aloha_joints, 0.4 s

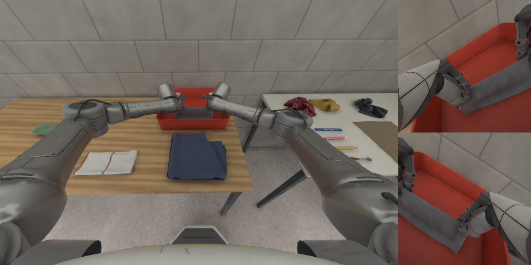R joints 65 26 -69 66 39 -51 65, 842 -63 85, 6 14 -99, 100 3 6, 3, tips 16 38 135, 27 56 136, 5 58 136, -11 49 130. L joints 69 35 -82 71 44 -43 73, 841 119 85, 7 -14 -99, -100 2 -7, 5, tips 17 -39 135, 25 -59 136, 6 -60 135, -11 -55 130. Torso joints 748. Base. Head 0 49. Camera 136 0 644, 66 0 -75, 0 -100 0
[1.207, 0.616, -1.431, 1.232, 0.765, -0.753, 1.272, 0.05, 0.017, -0.039, 0.135, 0.025, -0.059, 0.136, 0.006, -0.060, 0.135, -0.011, -0.055, 0.130, 1.135, 0.461, -1.208, 1.144, 0.684, -0.883, 1.141, 0.03, 0.016, 0.038, 0.135, 0.027, 0.056, 0.136, 0.005, 0.058, 0.136, -0.011, 0.049, 0.130, 0.748, 0.000, 0.000, 0.000, 0.001, 0.848]

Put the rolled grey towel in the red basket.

[1.208, 0.606, -1.415, 1.203, 0.700, -0.733, 1.298, 0.00, 0.022, -0.077, 0.117, 0.021, -0.036, 0.126, 0.006, -0.050, 0.130, -0.011, -0.052, 0.129, 1.153, 0.461, -1.221, 1.125, 0.634, -0.846, 1.177, 0.00, 0.021, 0.078, 0.116, 0.019, 0.033, 0.126, 0.005, 0.046, 0.130, -0.011, 0.049, 0.130, 0.748, 0.000, 0.000, 0.000, 0.000, 0.848]
